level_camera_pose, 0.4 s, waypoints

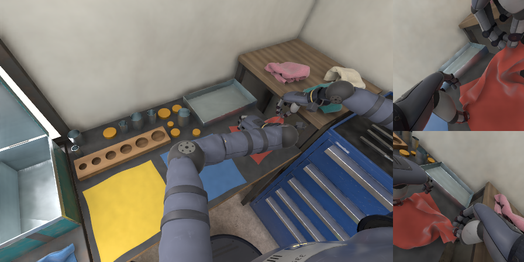R 401 554 525, -1 100 1, -61 -1 79, 0, tips 17 41 123, 24 55 125, 6 53 124, -10 43 56, -22 42 51. L 256 606 461, -8 98 18, 39 20 -90, 64, tips 15 -7 125, 23 -87 125, 6 -86 126, -10 -40 66, -22 -40 59. Base. Camera 665, 6 80 60, 100 -8 0
R600639381499600501439499579000t500500500i500500500m500500500r500500500l500500500 L564652365492598518539520410064t500500500i500500500m500500500r500500500l500500500 B500500500

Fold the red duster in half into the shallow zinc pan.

R602642381499600501439499579000t500513495i498493497m500494497r500500501 L564657366492598518539520410064i501500500l500500499
